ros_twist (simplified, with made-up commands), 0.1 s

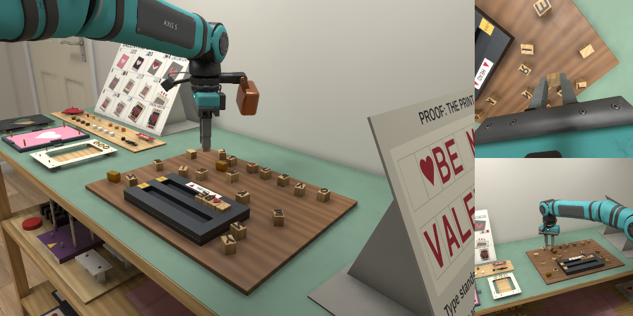R 894 12 82, 0 0 -100, 81 58 0, 23. Camera 192 -351 351, 86 34 -37, 38 -92 3

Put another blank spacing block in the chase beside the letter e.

twist: {linear: {x: -0.218, y: -0.079, z: 0.001}, angular: {x: 0.00, y: -0.01, z: -1.20}}
gripper: {position: 0.000}
